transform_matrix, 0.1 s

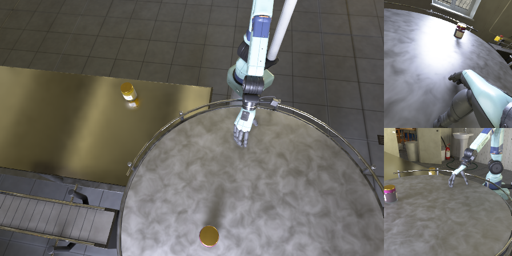R 325 335 187, -13 28 -95, 93 36 -2, 96, tips 15 -13 123, 21 106 124, 3 110 124, -12 108 121, -28 104 102. Camera 766 580 1223, -22 -38 -90, -81 59 -5
matrix: -0.339 0.932 -0.129 0.325 0.889 0.362 0.281 0.335 0.308 -0.019 -0.951 0.187; gripper: 0.096; thumb: 0.015 -0.013 0.123; index: 0.021 0.106 0.124; middle: 0.003 0.110 0.124; ring: -0.012 0.108 0.121; little: -0.028 0.104 0.102

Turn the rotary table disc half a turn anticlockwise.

matrix: -0.212 0.967 -0.143 0.380 0.926 0.245 0.287 0.310 0.313 -0.072 -0.947 0.178; middle: 0.003 0.107 0.125; ring: -0.018 0.102 0.123; little: -0.028 0.105 0.102
